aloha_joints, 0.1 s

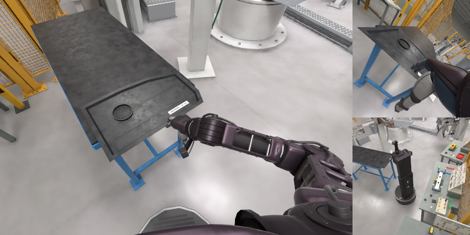R joints 32 45 -58 131 23 -69 42, 406 -55 87, 9 7 -99, 85 51 11, 81, tips 13 -10 103, 20 90 104, 5 89 105, -8 33 56, -18 33 51. Torso joints 723. Base. Head -8 55. Camera 122 -12 605, 57 -8 -82, -14 -99 0
[0.551, 0.781, -1.020, 2.294, 0.409, -1.206, 0.734, 1.00, 0.013, -0.010, 0.103, 0.020, 0.090, 0.104, 0.005, 0.089, 0.105, -0.008, 0.033, 0.056, -0.018, 0.033, 0.051, 0.723, 0.000, 0.000, 0.000, -0.141, 0.959]

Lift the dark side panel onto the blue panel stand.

[0.492, 0.764, -1.042, 2.215, 0.332, -1.116, 0.721, 1.00, 0.013, -0.010, 0.103, 0.020, 0.090, 0.104, 0.005, 0.089, 0.105, -0.008, 0.033, 0.056, -0.018, 0.033, 0.051, 0.723, 0.000, 0.000, 0.000, -0.139, 0.959]
